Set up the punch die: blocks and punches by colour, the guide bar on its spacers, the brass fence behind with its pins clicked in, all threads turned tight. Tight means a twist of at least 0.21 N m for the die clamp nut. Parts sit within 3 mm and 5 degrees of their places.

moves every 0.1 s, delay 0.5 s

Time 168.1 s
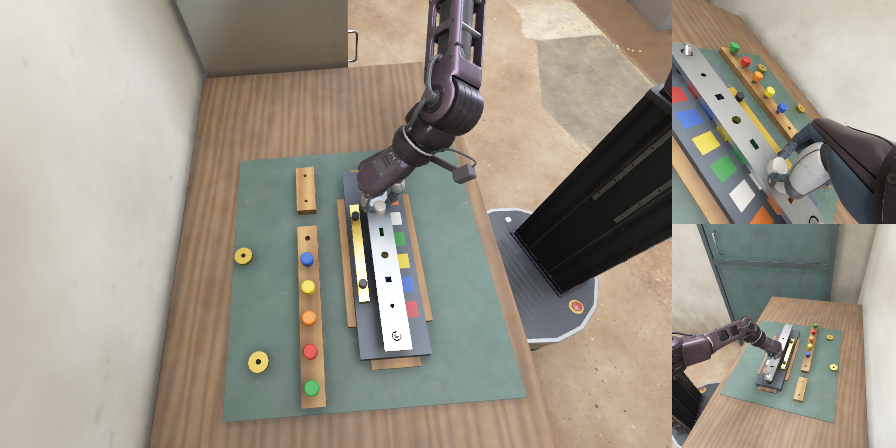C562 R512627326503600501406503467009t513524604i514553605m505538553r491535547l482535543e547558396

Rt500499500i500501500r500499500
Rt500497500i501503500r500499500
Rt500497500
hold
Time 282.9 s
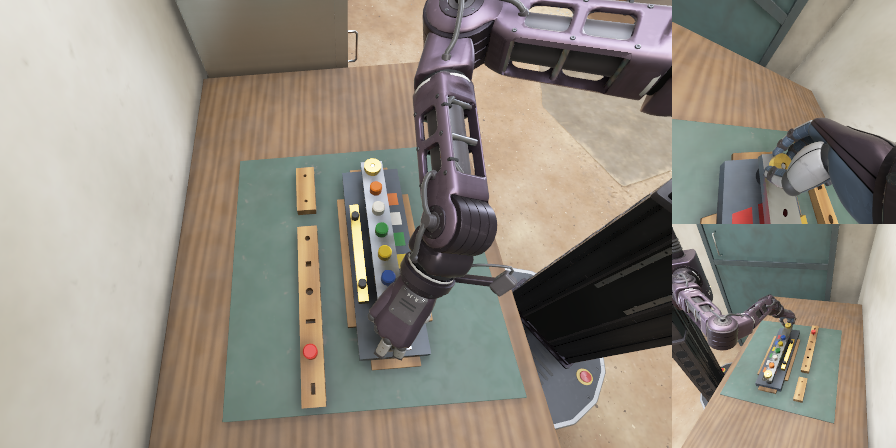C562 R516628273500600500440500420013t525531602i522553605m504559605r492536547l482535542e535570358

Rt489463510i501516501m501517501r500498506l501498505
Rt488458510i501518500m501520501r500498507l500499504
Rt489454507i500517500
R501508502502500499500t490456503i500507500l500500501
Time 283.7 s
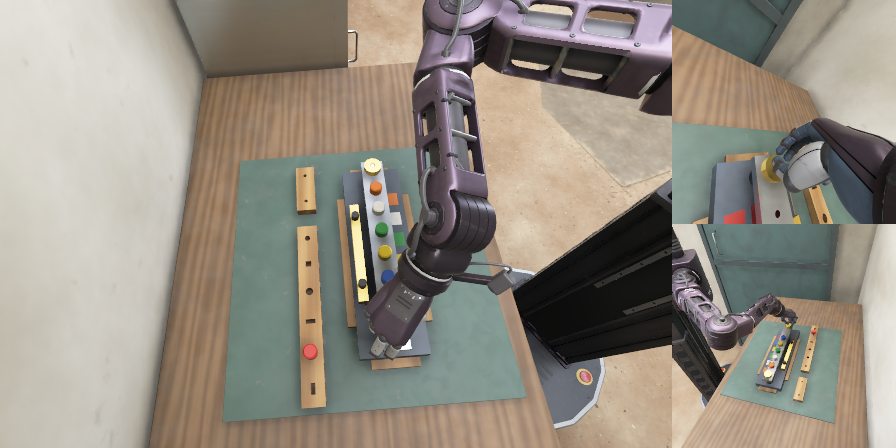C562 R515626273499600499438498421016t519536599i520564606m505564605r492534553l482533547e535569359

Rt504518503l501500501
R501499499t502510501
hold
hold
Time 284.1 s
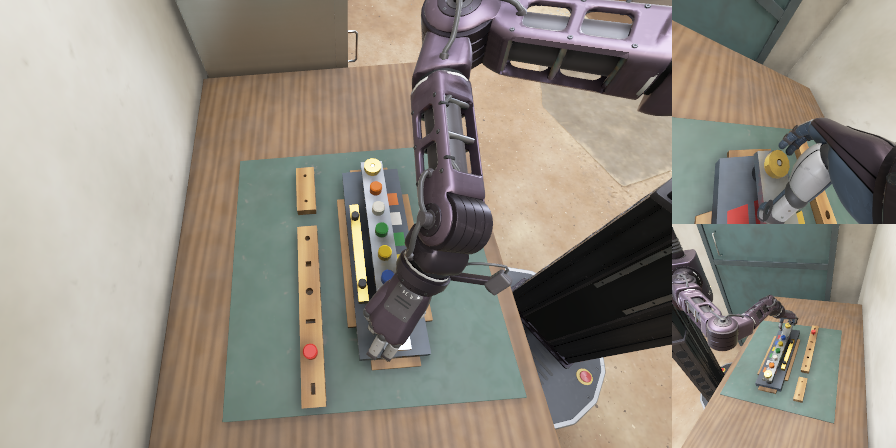C562 R515628274500600500438500421067t508491601i520571605m505571605r492534555l482533548e535570358

hold
hold
R501497499
R501494499
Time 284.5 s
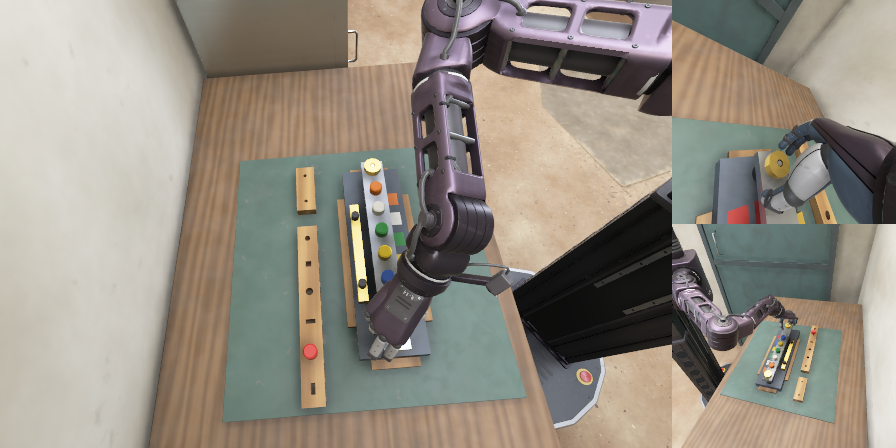C562 R515628274500600500438500421051t512507604i520570605m505570605r492534555l482533549e535570358

R501490500
R501488500
R502490499
hold
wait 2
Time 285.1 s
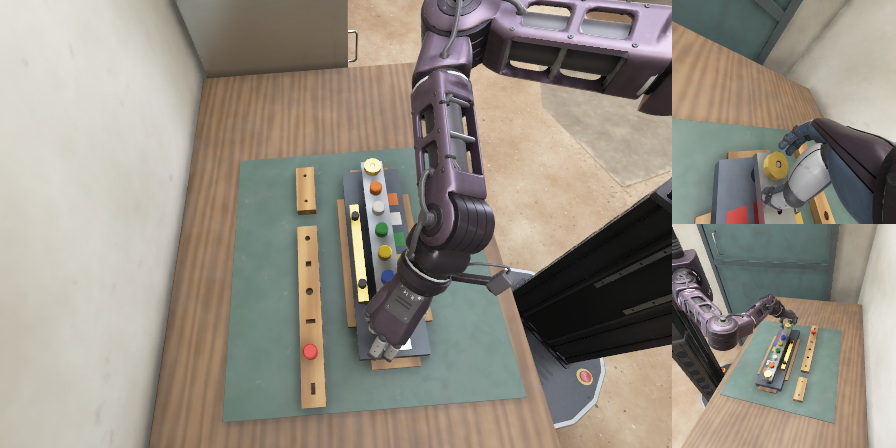C562 R515627274500600500439500421050t512508604i520570605m505570605r492534555l482533550e535570358

R500500500500492500500t500506500i500495500m500495500
R501500499500484500500
R501500499500481500500t500501500i500499500m500500501
R501500499500481500500t501509499i500496499m500496499r500500499
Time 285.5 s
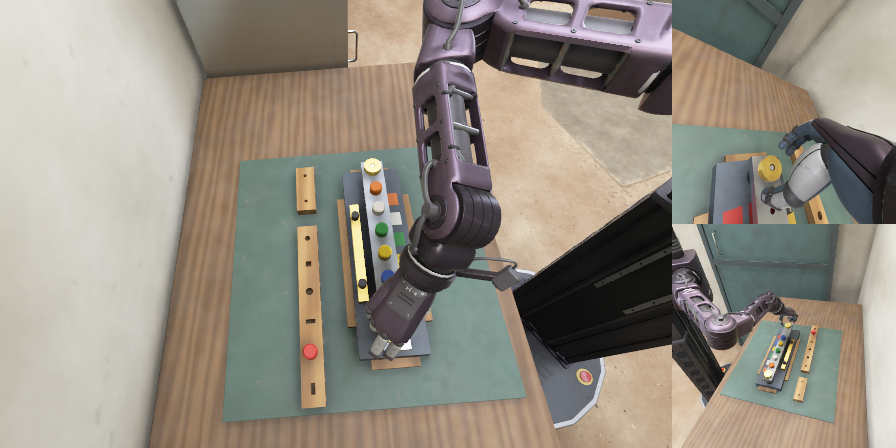C562 R515624274500600500438500421050t512508604i520570605m505570605r492534555l482533550e535568359

R501500500500480500500t501500500i500499500m500499500r500499500
R501500500500480500500t501513498i500493499m500493498r500500499l500500499
R501499499500480500500t500498501i500500501m500500501r500500501l500500501
R501499499500480500500
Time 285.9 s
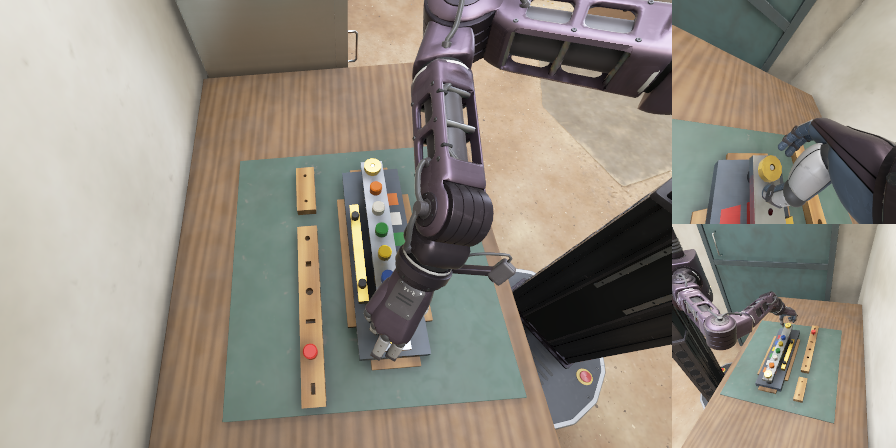C562 R515624274500600500447500415043t512512604i520567605m505567605r492534555l482533550e535568359

R501500499500480500500
R501500499500480500500i500501500m500501500
R501500499500480500500
R501501499500480501500
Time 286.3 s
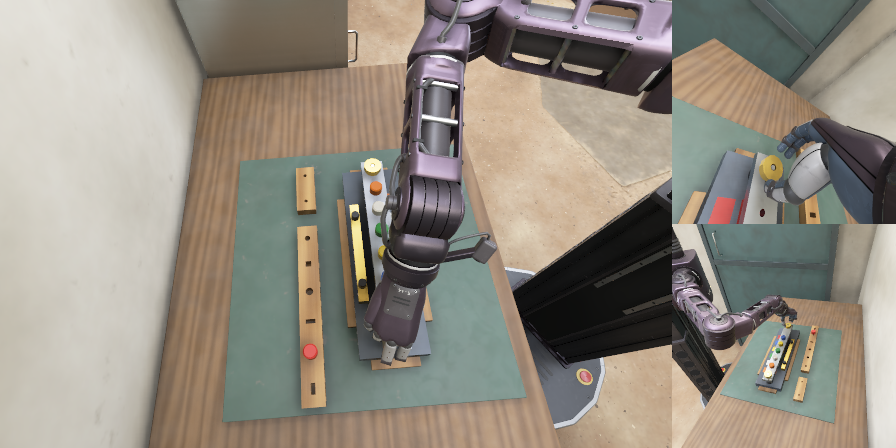C562 R515624274500600501473501404035t513516604i520564605m505564605r492534555l482533549e535567360

R501500499500480501500
R502501499500481500500
R501505500500488500500
R501509500500495500500
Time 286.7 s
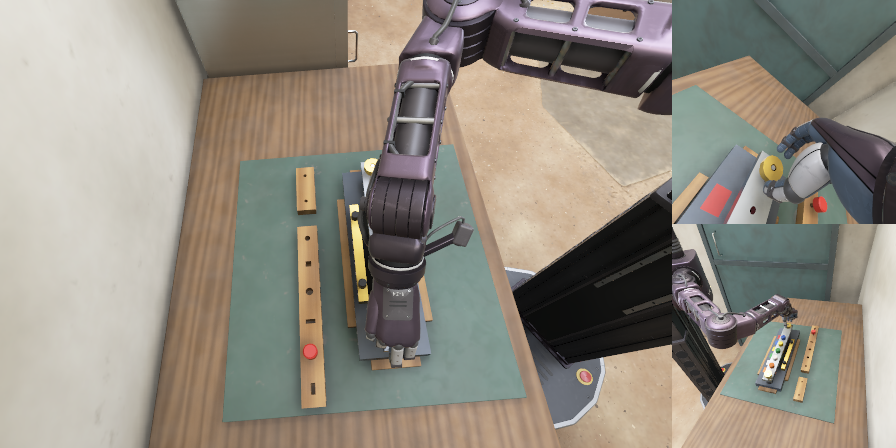C562 R515624273500600500501500400038t513514605i520565606m505565606r492534556l482533550e534568358

R501509500
R501507500
R501504500
hold
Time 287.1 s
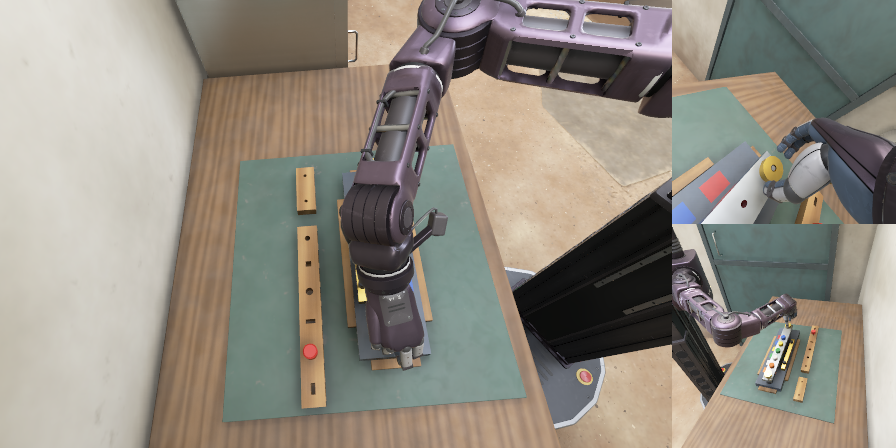C562 R515624273500600500528500404038t513514605i520565606m505565605r492534556l482533550e533569354

hold
Rt500506500i500494500m500495500
hold
Rt500506500i500494500m500495500
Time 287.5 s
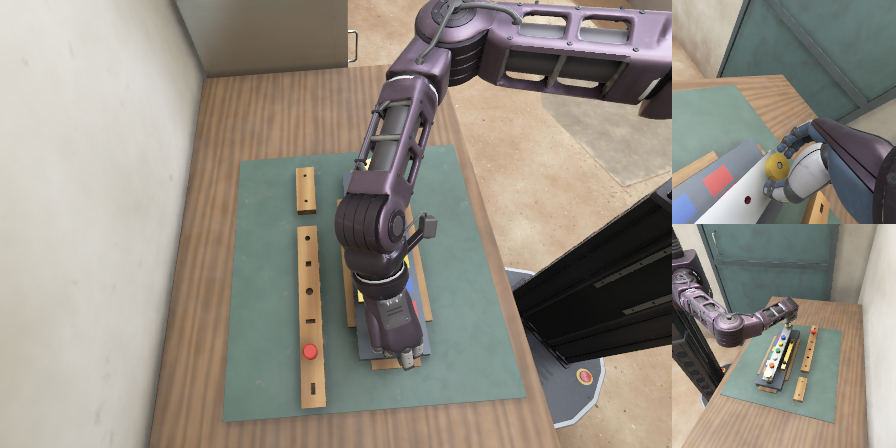C562 R515628273500600500533500406038t513514605i520565606m505565605r492534556l482533550e532571353

Rt500505500i500494500m500495500
Rt500505500i500499500m500495500
Rt500502499i500497499m500499499
Rt501514496i499492498m500494498r500500498l500500499
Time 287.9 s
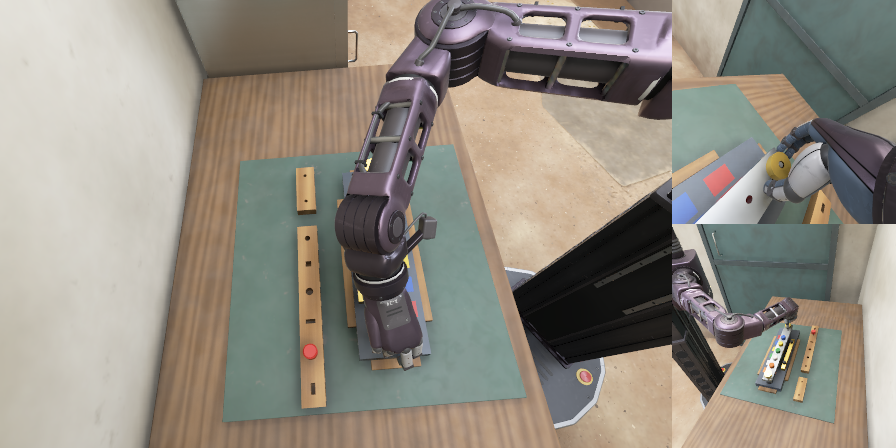C562 R515628273500600500533500405033t513517605i520562606m505563605r492534556l482533550e532571353

Rt502526491i498485496m500488495l500500498
R501500499500501500500t504533486i498481494m499484493r500500497
R501499499500506500500l501500498e501494504
R501499500500512500500t504533486i497481494m499485494r500500498l501500498
R501499500500516500500t504533485i496481493r500500498
R501499499500516500500r500500498l500500498
R500499499500517501500
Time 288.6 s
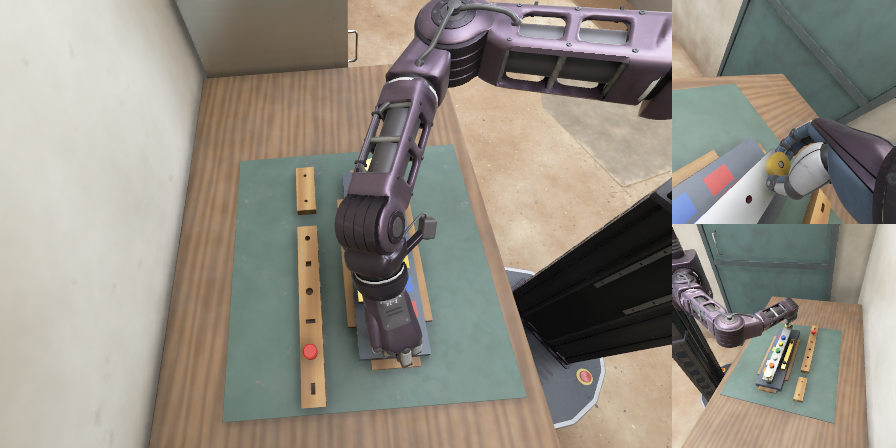C562 R515628273500600500533500405024t513522604i520558606m505558605r492534555l482533549e532571353

R499499499500516501500t509532485r500500498l500500498
R498499499500510500500
Rt512532486r500500498l500501498
hold
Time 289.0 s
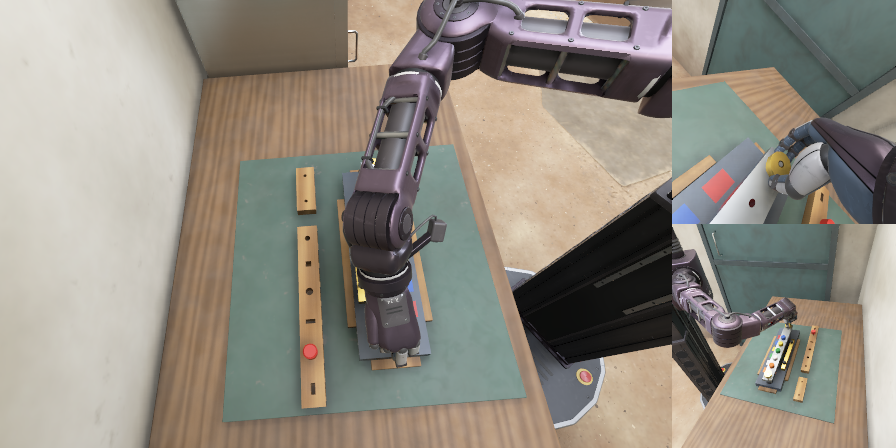C562 R515628273500600500519500402022t510523604i521557606m504556604r492534552l483533547e533569355

R499499499
Rt513533485r500501499l500501499
R499500500500509501500
R500500500501524501500
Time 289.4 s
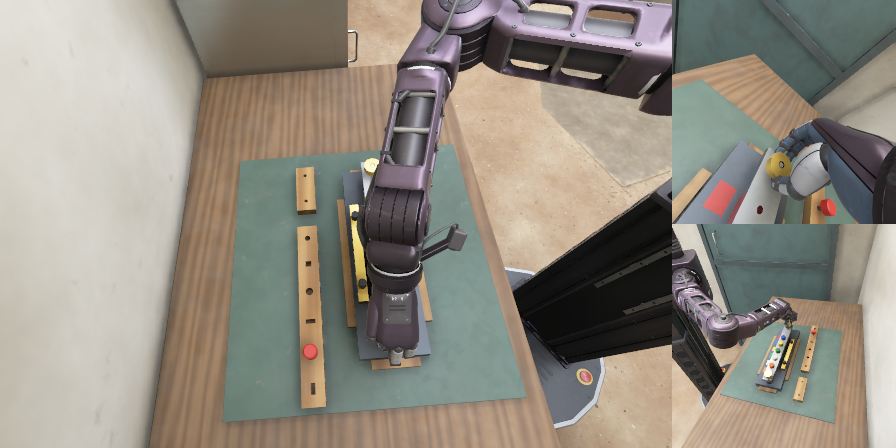C562 R515628273500600500500500400021t507523604i520557605m504557605r492534550l482533545e534569357

R501499500500527500500
R501499500500517500500t516533485i496481494r499501499
R501499500500506500500i496480493
Rt518532485i496478492m501489495
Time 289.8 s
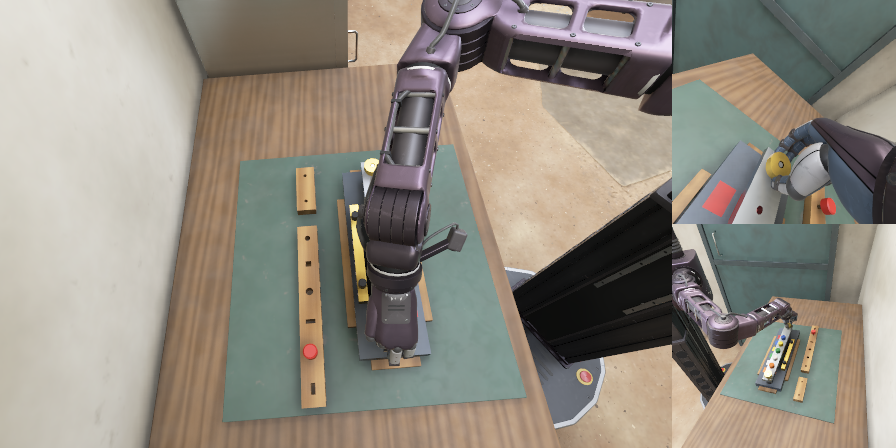C562 R515628273500600500498500400021t508523604i521557605m504557605r492534548l482535543e534568357

Rt515531485m501493497r500501499
R506499498t511524490i498482494m500495498
Rt504509498i501494499m500498500
Rt500499500i501501500m499501500r500499500
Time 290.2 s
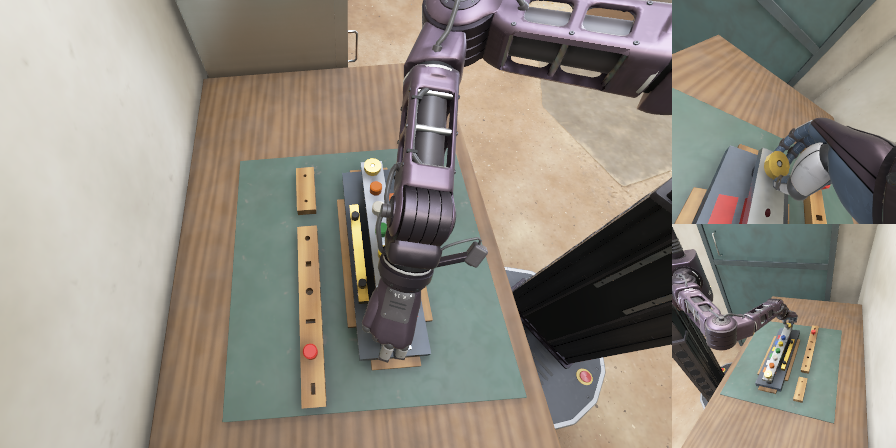C562 R514628274500600500471500404018t507525604i520558606m504552604r492535548l482535543e535568359

Rt500497500i500503500m500503500
Rt501496500i500505500m500505500
Rt504490500i500509500m501511501r500500501l501498502
Rt506490500i501505500m501513501r500499505l500499502
Rt505493500i501501500m501511501r500499504l500499505
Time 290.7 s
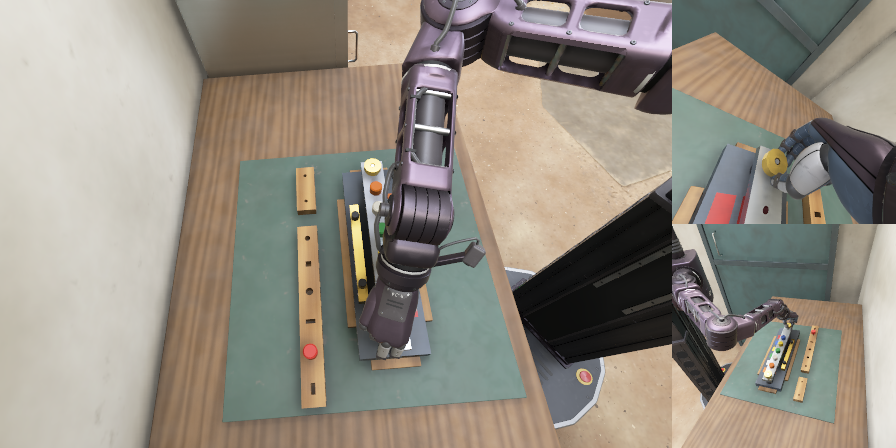C562 R514628274500600500471500404018t509525604i519558606m504551603r491536547l482535543e535568359

Rt502499500m501503500l500499504
Rm501498500r500500504l500500502
Rm500497500l500500501
Rr500500503l500500501
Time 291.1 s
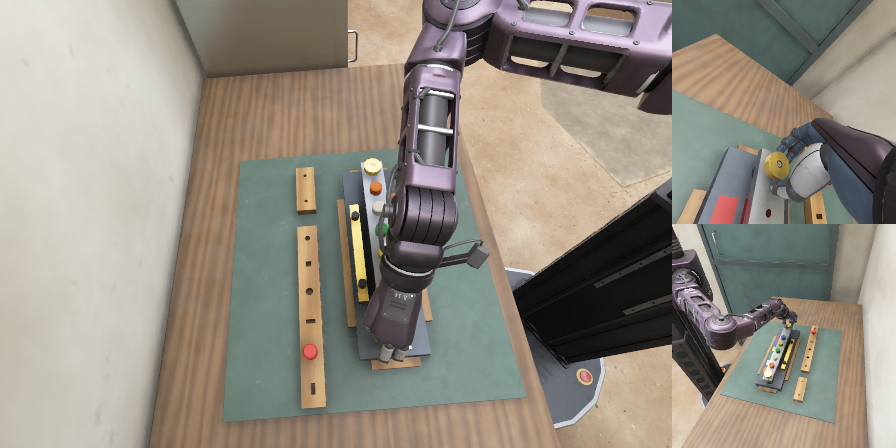C562 R515628273500600500471500404030t509518604i519564606m504558604r491535547l482535543e535568359

Rr500500502
Rl501500501
R501499499l501500501
R501496499
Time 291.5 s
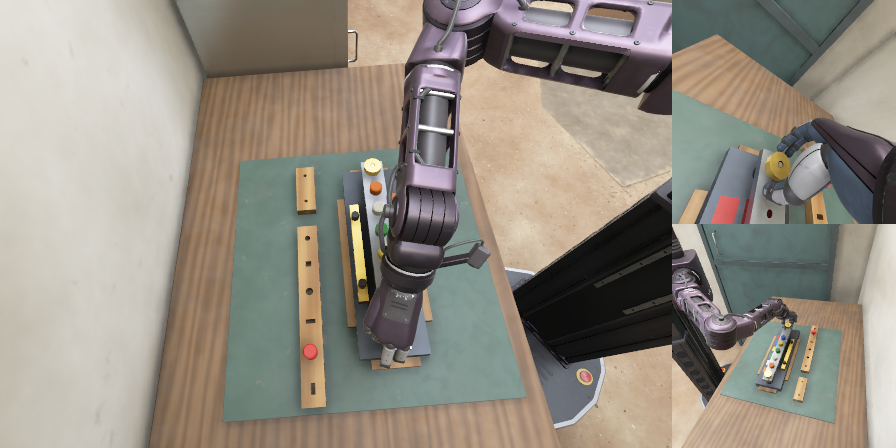C562 R515628273500600500471500404041t513513604i520565606m505566605r492534552l482533548e535568359

R501493499t500501500
R501490500
R502489500
R501492500
hold
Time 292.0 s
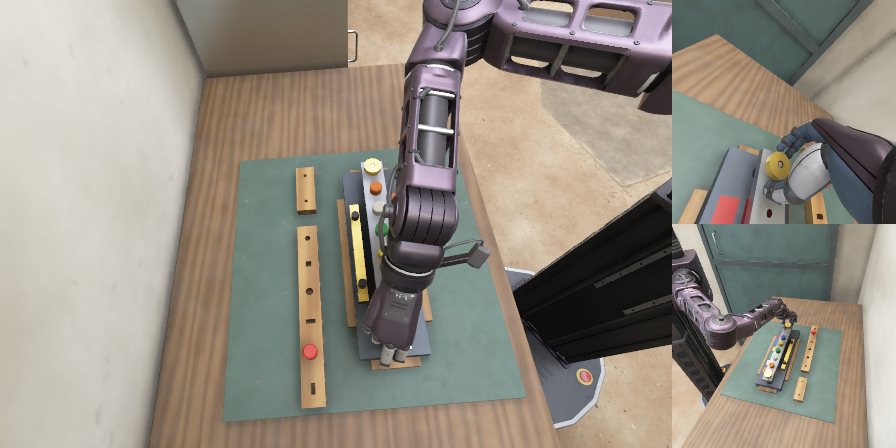C562 R515628273500600500471500404039t513513604i520565606m505565605r492534556l482533549e535568359

R501499499
hold
hold
hold
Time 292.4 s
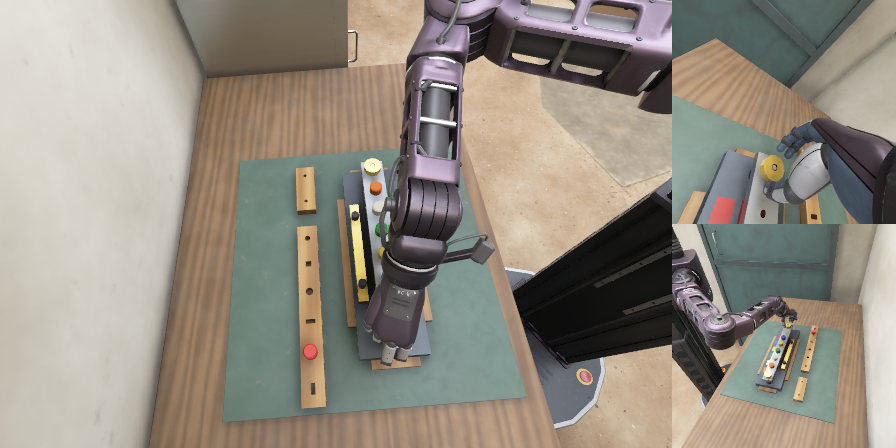C562 R515624273500600500471500404039t513514604i520565606m505565605r492534556l482533550e535567359

hold
Rt500497501i499503500m500496499
Rt499490502i497511501m499483490
Rt500482501i495519500m499477476
Rt500480498i495520498m500477464
Rt500485497i495512497m501489469
Rt500492498i498506498
Ri498502499m501499494
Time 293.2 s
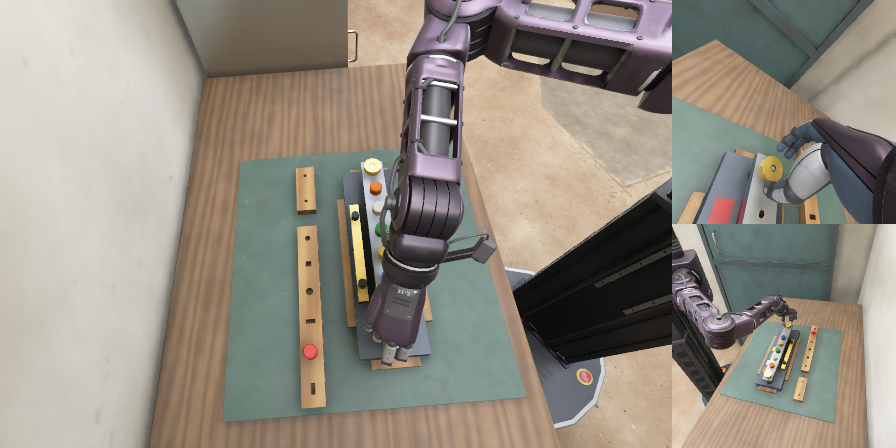C562 R515624273500600500471500404039t513514604i520566606m505564605r492534556l482533550e535567359

Rm500499498
R500499500t500505501i499495501
R495498499t500511501i500484501
R488497497500501500500t500514501i500484501
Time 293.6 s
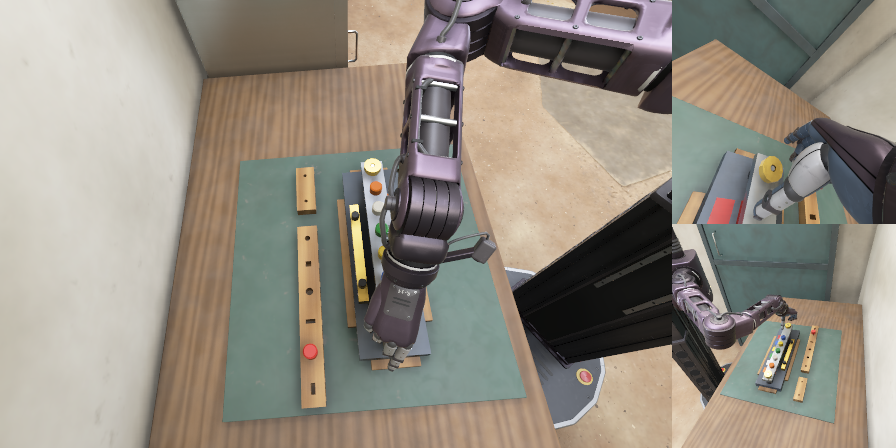C562 R515624273500600500471500404057t513493604i515587605m504537570r492534556l482533550e535567359

R478497495500503500500t500512500i500487500
R469498493500505500500t500511500i500487500
R460501491500506501500t500513500i500487500
R454504490500507501500t500512500i500493500e490499477
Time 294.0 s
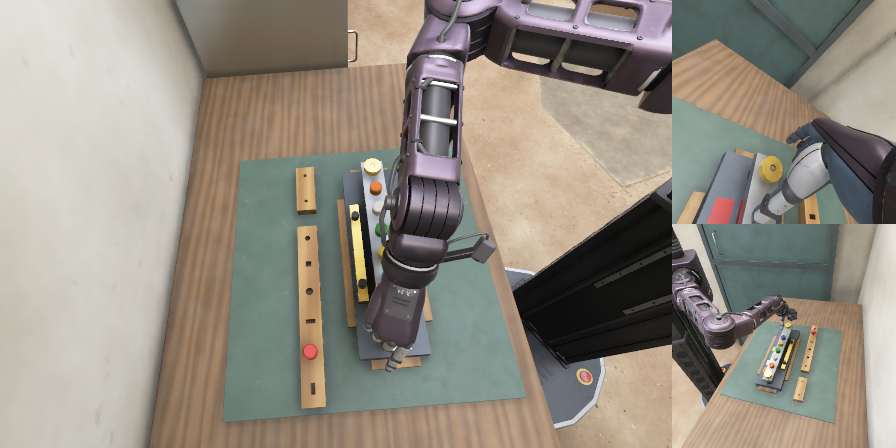C562 R515624273500600500471500404056t513492604i513586605m505536563r492534556l482533550e535567360

R454508491500507501500t500510500i500495500e491503476
R460510492500506501500t500504499i501492499m500500499r500500499e492506476
R472513495500504500500t500501500i500498500m500501500r500500499
R483513497500503501500t501509498i501491498m500500499
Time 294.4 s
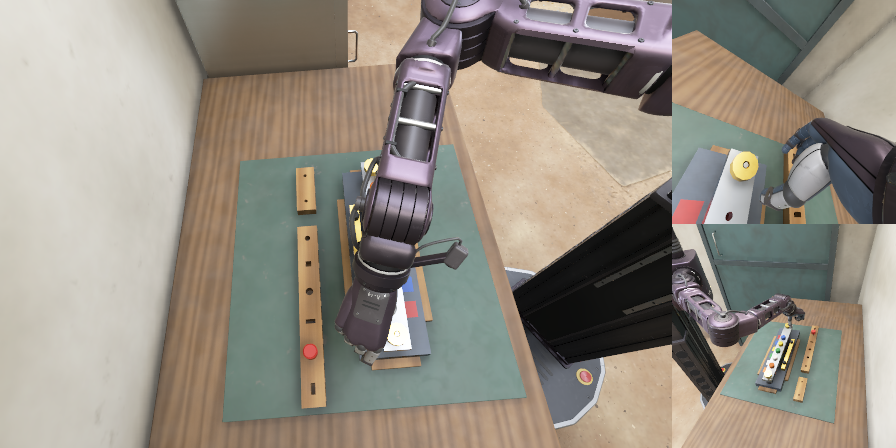C562 R504623272500600500466500406031t513508605i513566605m505536563r492534556l482533550e534567356

R493508499t501521494i502482494m500500498r500500498l500500498
Rt500504500i500497500m500500501r500500501l500499500
Rt499493502i499509502m500500501r500500501l500500501
hold
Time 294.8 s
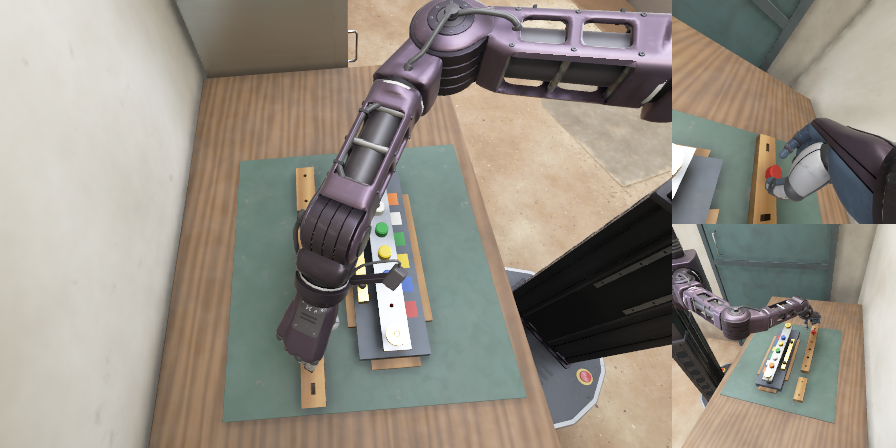C562 R486627269500600500458500409016t513519604i513557605m505536562r492534555l482533550e530568347

Rl500500501
R501500499
hold
R502503499
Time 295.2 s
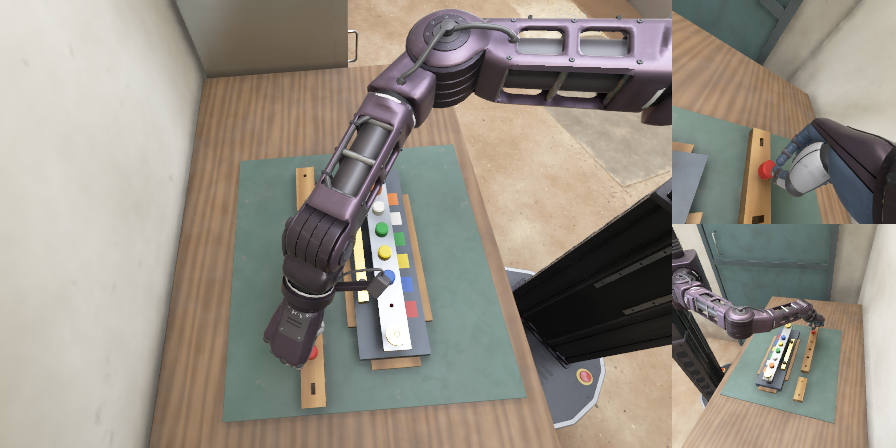C562 R483630269500600500456500410000t513530602i514548603m505536562r492534555l482533549e529570343

R503507499
R503512499
R502514499500500499500
R501510500
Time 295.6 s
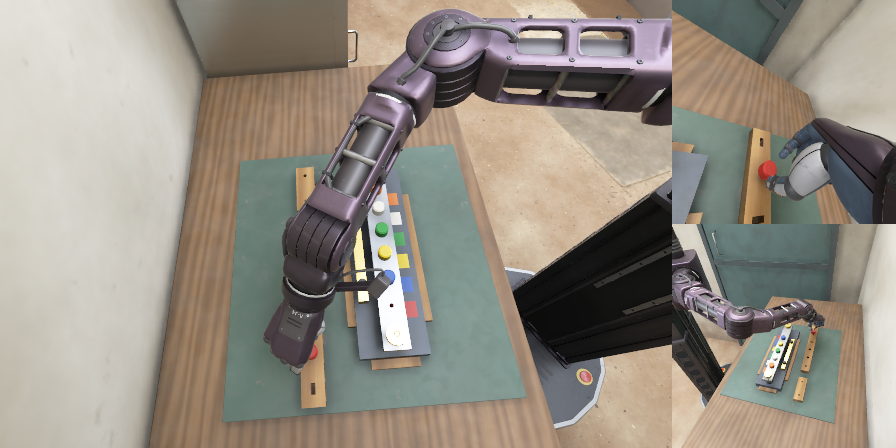C562 R483630268500600500456500410015t512520605i513559605m505536562r492534556l482533550e529570343

hold
hold
R502499500t500507500i499496500
hold
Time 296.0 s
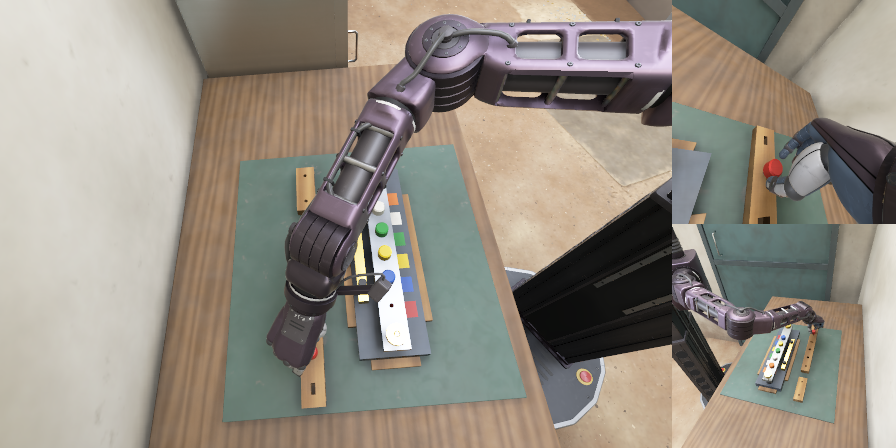C562 R484634268500600500456500410015t512520605i513559605m505536562r492534556l482533550e529572343

Ri500496500
Rt500501500i500499500
Rt501505498i501494498m500500499r500500499l500500499
Rt501510497i502490497m500500497r500500497l501500498
Rt501513496i502488497
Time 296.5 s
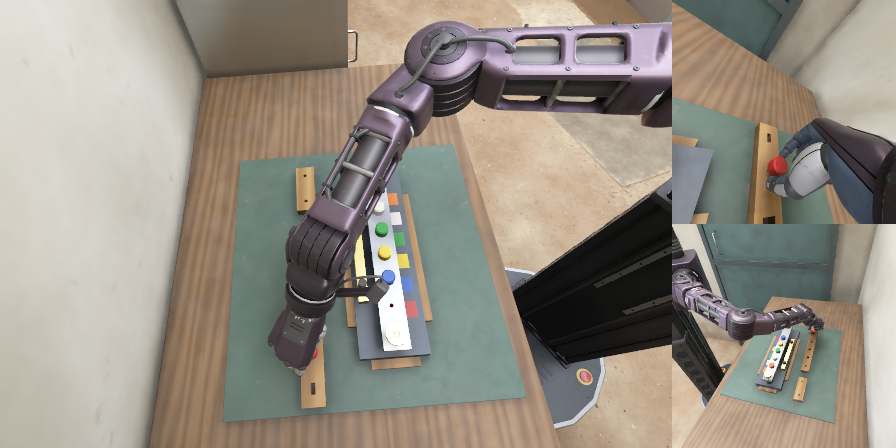C562 R483635268501600500456500410014t512521605i513558605m505536562r492534556l482533550e529573342

R501496499m500500497l501500498
R501492499m500500497r500500498l501500498
R501487500t501509497i501491497r500500498
R502483501t501506499i500495499m500500497r500500498l500500498
